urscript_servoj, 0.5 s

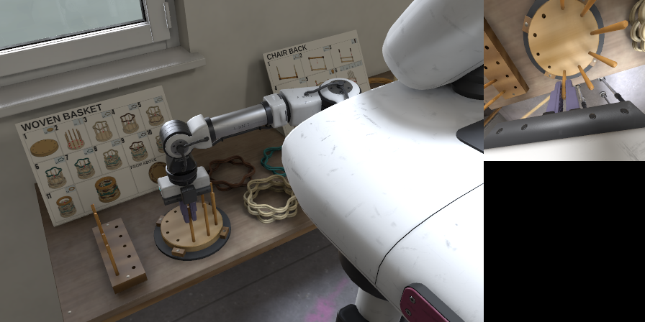R joints 33 100 -91 113 -81 85 -95, 655 186 120, -1 0 -100, -10 -100 0, 7. Torso joints 610. Base. Camera -59 389 813, 72 -36 -59, -47 -88 -5
servoj([0.5680, 1.7396, -1.5969, 1.9679, -1.4184, 1.4807, -1.6518])
rq_move(238)
set_torso([0.610])
set_base([0.000, 0.000, 0.0000])

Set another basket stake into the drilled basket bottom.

servoj([0.5652, 1.7291, -1.6156, 1.9695, -1.4373, 1.4675, -1.6490])
rq_move(255)
